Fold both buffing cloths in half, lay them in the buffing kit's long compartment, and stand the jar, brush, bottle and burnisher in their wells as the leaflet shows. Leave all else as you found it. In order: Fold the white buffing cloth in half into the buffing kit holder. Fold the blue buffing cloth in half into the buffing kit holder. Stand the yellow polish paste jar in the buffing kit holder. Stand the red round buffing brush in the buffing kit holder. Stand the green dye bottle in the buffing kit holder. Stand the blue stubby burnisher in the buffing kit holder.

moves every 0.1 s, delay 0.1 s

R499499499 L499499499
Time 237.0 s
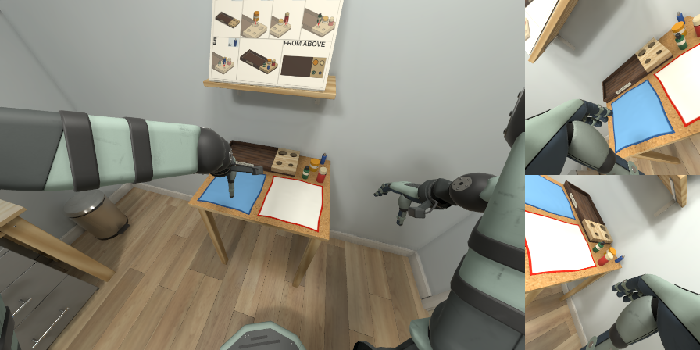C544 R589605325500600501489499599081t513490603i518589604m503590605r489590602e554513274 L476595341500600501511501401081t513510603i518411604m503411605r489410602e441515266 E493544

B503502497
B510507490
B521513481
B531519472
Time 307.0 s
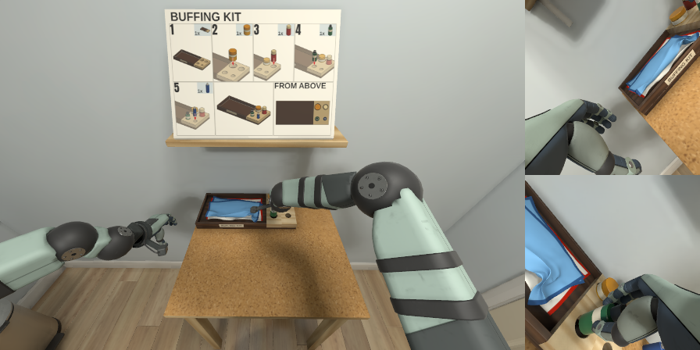C538 R510637371500599514501486599023t513520604i518554605m503556606r489549602e547549299 L421629335501598518498518402060t513497605i518425606m503425606r489425602e376566253 E500538

R502503499
R502503499
R501503499
R501502499
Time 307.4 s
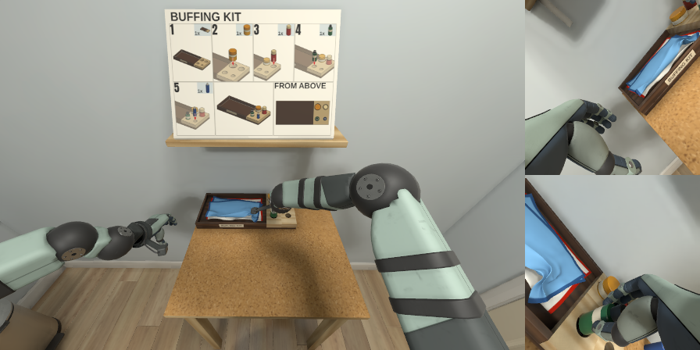C538 R510638371500599514501486599023t513520604i518554605m503556606r489549602e547550300 L421629335501598518498518402060t513497605i518425606m503425606r489425602e376566253 E500538

R501503499
R501503499
R501504499
R501504499
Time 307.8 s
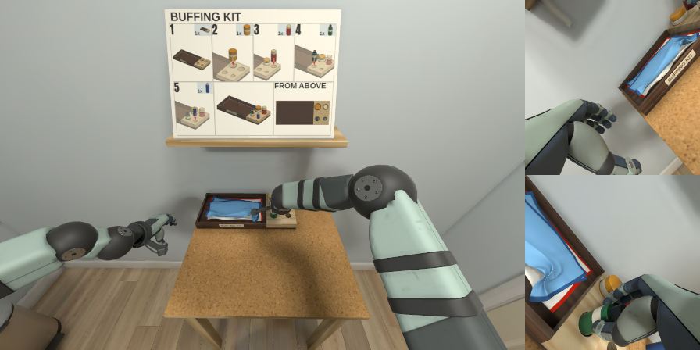C538 R510640371500599514501486599023t513520604i518554605m503556606r489549602e546551300 L421629335501598518498518402060t513497605i518425606m503425606r489425602e376566253 E500538

R501505499
R501505499
R501505499
R500505499
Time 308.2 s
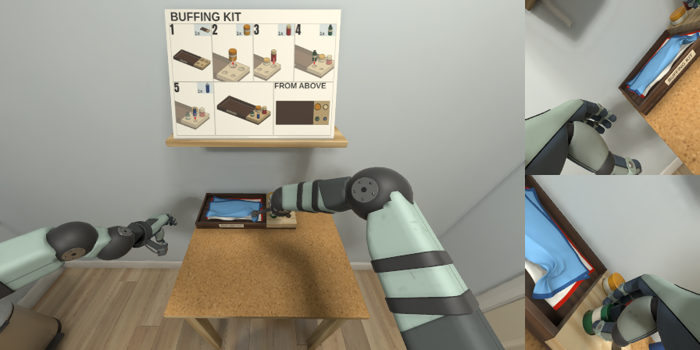C538 R510643371500599514501486599023t513520604i518554605m503556606r489549602e546553301 L421629335501598518498518402060t513497605i518425606m503425606r489425602e376566253 E500538

R501505499
R501505499
R501505499t500513497m501491497
hold
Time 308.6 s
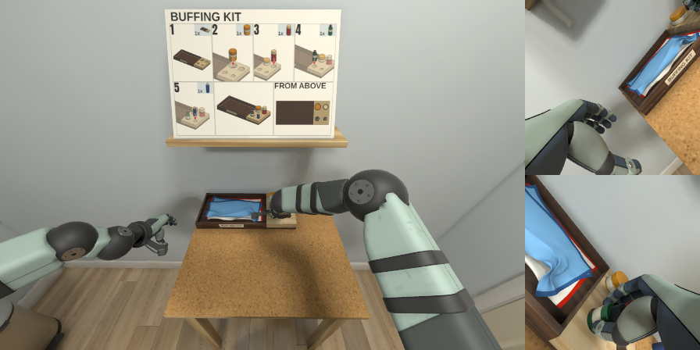C538 R510645372500599514501486599022t513520604i518554605m503556606r489549602e545555302 L421629335501598518498518402060t513497605i518425606m503425606r489425602e376566253 E500538

R501499499t499515496m501491496
Rt500516496i499492497
hold
hold
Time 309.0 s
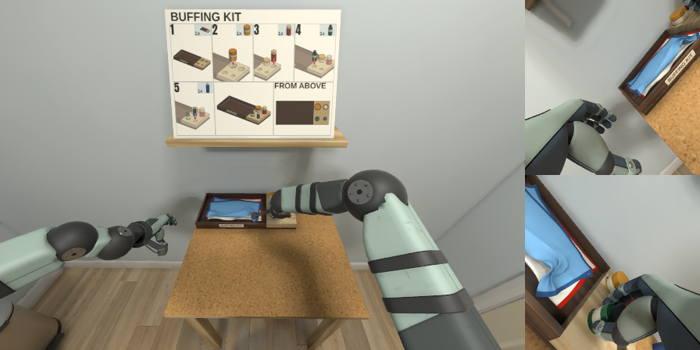C538 R510645372500599514501486599022t513520604i518553605m503555605r489549602e545555301 L421630335501598518498518402060t513497605i518425606m503425606r489425602e376565253 E500538

Ri499493498
hold
R502500499t500514497i500494499m501492498
Rt500506499i500497499m500497499
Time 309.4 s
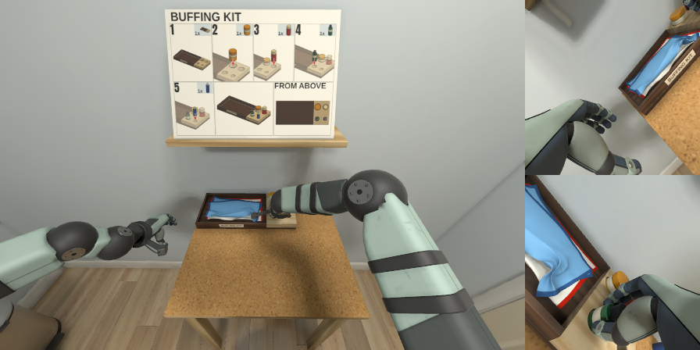C538 R510645372500599514501486599022t513520605i517554605m503555605r489549602e545554302 L421629335501598518498518402060t513497605i518425606m503425606r489425602e376566253 E500538

Rt500499500i500500499m500500499
Rm500500499r500501500
Rt500499500i500501500m500501500r500502500
Rm500501500
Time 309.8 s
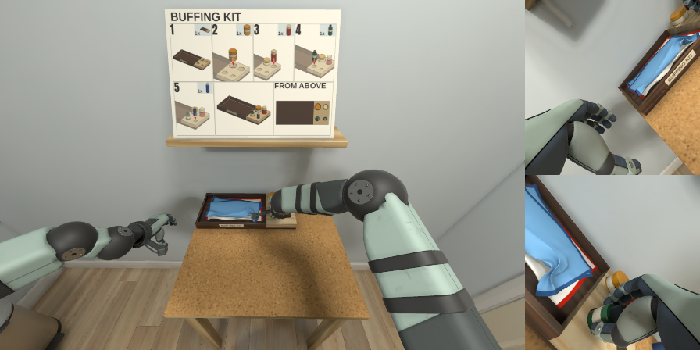C538 R510645372500599514501486599026t513518605i517554604m503557605r489549602e546554301 L421629335501598518498518402060t513497605i518425606m503425606r489425602e376566253 E500538

Rt500498499i500503500m500502500r500503500
Rt500495499i500508500m500507500r500507500
Rt500492500i500511500m500509500r500512500
Rt499495500m500508500r500515500
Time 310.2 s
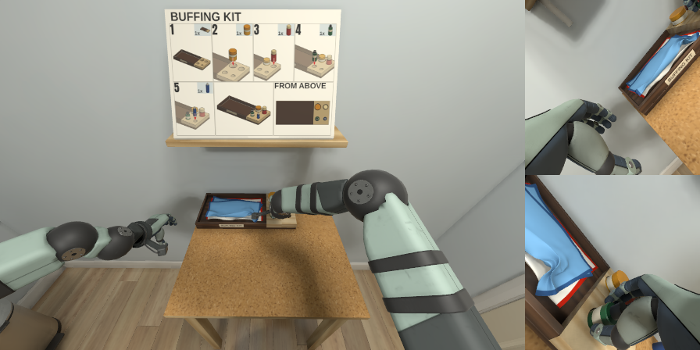C538 R510645371500599514501486599037t513513604i517562605m503563605r489557602e546555301 L421629335501598518498518402060t513497605i518425606m503425606r489425602e376566253 E500538

hold
hold
R501498499500501500500
R502494499500503500500
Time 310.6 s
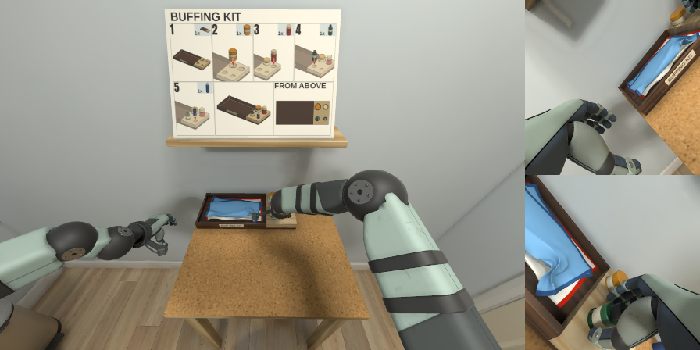C538 R510645371500599514501486599044t512511604i518567605m503567605r489568602e545554301 L421629335501598518498518402060t513497605i518425606m503425606r489425602e376566253 E500538

R504489499500506500500
R512486499500510500500
R524485499500513500500
R537489500500515500500
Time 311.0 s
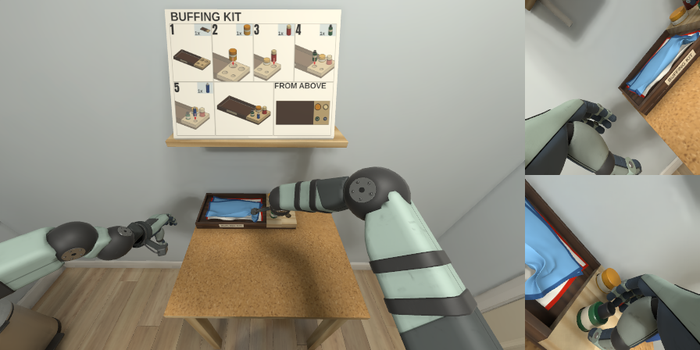C538 R514640371502599514512486598044t512511604i518567605m503567605r489568602e545552301 L421629335501598518498518402060t513497605i518425606m503425606r489425602e376566253 E500538

R547495501500515500500
R552498503500515500500
R552498505501514500500
R549498512500514500500
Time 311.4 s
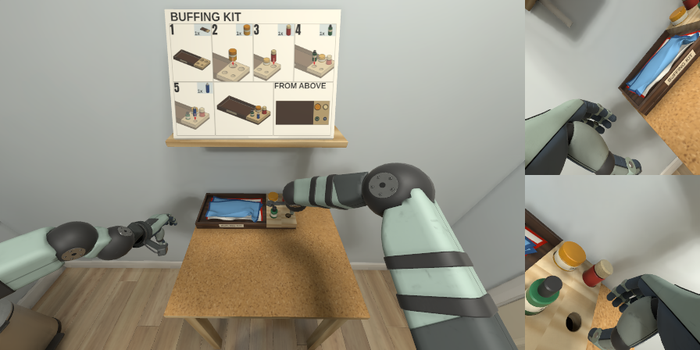C538 R533638373504599513534486593044t512511604i518567605m503567605r489568602e552550300 L421629335501598518498518402060t513497605i518425606m503425606r489425602e375566253 E500538

R546497520500514500500
R542496527500514500500
R539495532500513499500
R535495533500513499500
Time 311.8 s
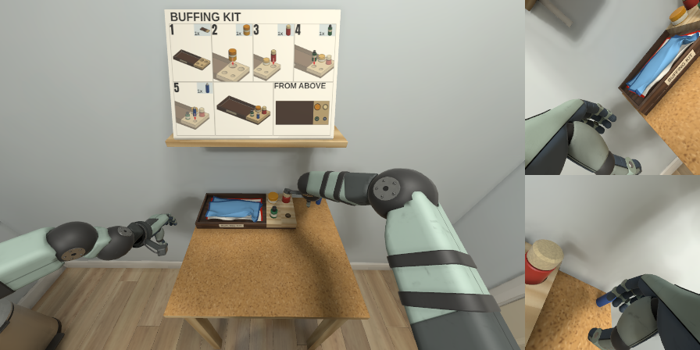C538 R552637382507599512552486584044t512511604i518567605m503567605r489568602e556554301 L421629335501598518498518402060t513497605i518425606m503425606r489425602e375566253 E500538

R531495530500511500500
R524496523501509500500
R518496516501506500500
R510497508
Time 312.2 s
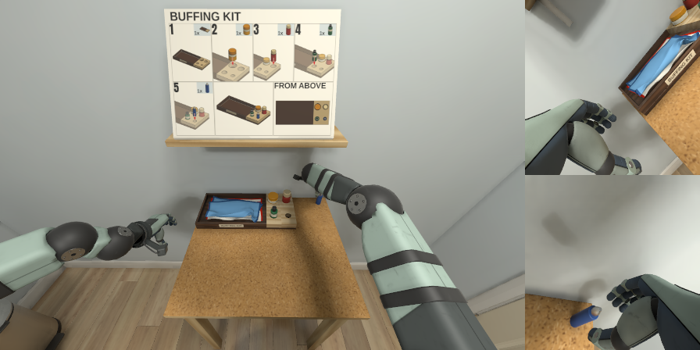C538 R564635394509599510564487576044t512511604i518567605m503567605r489568602e552566305 L421629335501598518498518402060t513497605i518425606m503425606r489425602e375566252 E500538

hold
hold
hold
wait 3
R501500497
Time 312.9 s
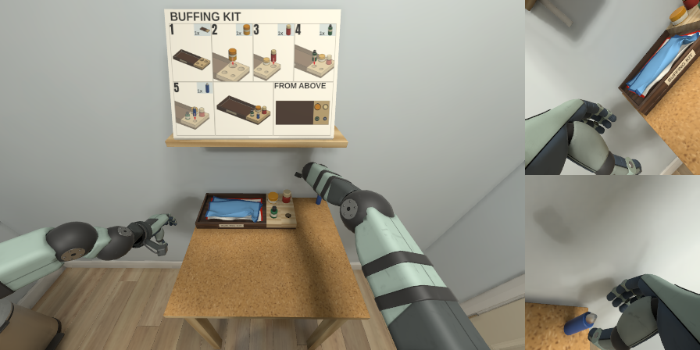C538 R565635396509599511565486575044t512511604i518567605m503567605r489568602e550570306 L421629335501598518498518402060t513497605i518425606m503425606r489425602e375566253 E500538

hold
hold
R502507499t500502500i500499500m500499500r500499500
R502515500t500505500i500496500m500495500r500495500
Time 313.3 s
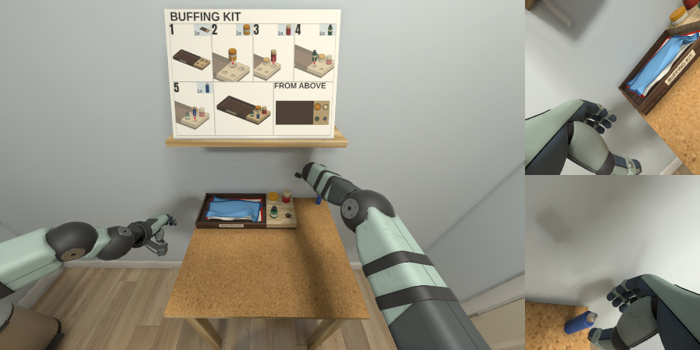C538 R566636396509599511565486575044t512511604i518567605m503567605r489568602e550571306 L421629335501598518498518402060t513497605i518425606m503425606r489425602e375566253 E500538

R501522500t500506500
R501522500i500495500m500495500r500495500
R502520500t500504500i500496500m500495500r500495500
R502515500t500503500i500496500m500495500r500495500
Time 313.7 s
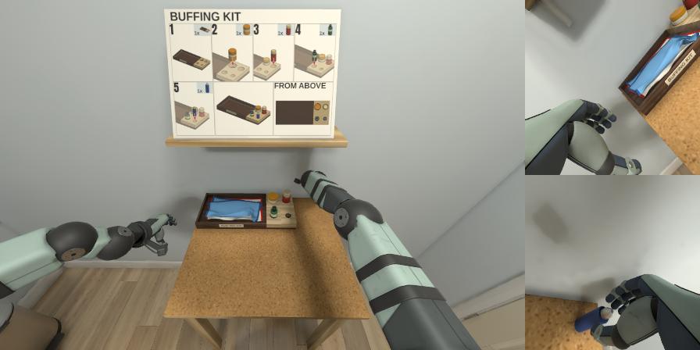C538 R566645397509599510565486575032t513517604i517561605m503561605r489562602e548580306 L421629335501598518498518402060t513497605i518425606m503425606r489425602e375566253 E500538

R502508499t500503500i500496500m500495500r500495500
Rt500503500m500495500r500495500
Rt500503500i500496500m500495500r500495500
R501499497t500503500m500495500r500495500
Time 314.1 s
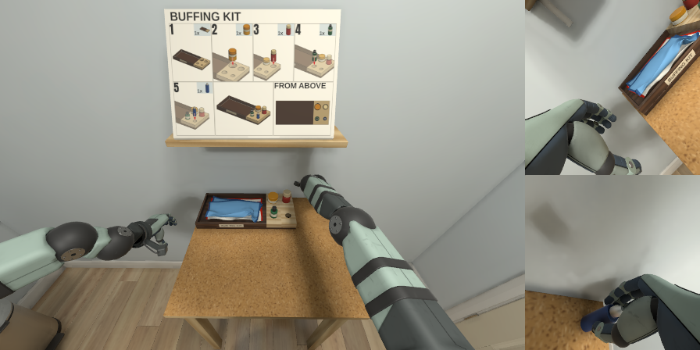C538 R566648397509599511565486575023t513520604i517557605m503555605r489555602e547583306 L421629335501598518498518402060t513497605i518425606m503425606r489425602e375566253 E500538

Rt500504500i500496500m500495500r500495500
Rt500501500i500496500m500495500r500495500
Rt500499500m500500499r500495500
Ri500496500m500501499r500495500
